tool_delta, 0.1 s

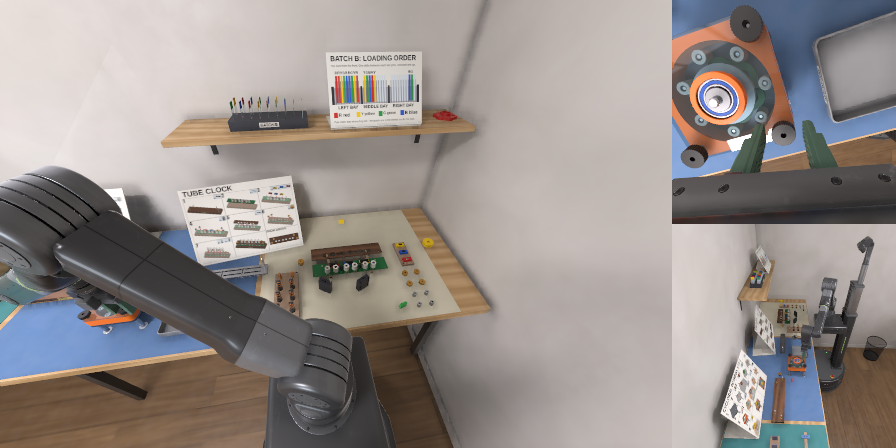R -615 615 324, 0 100 0, 100 0 -5, 39. Base. Head -9 41. Camera 723, 0 66 75, 100 0 0

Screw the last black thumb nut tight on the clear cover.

R500500501500500469500
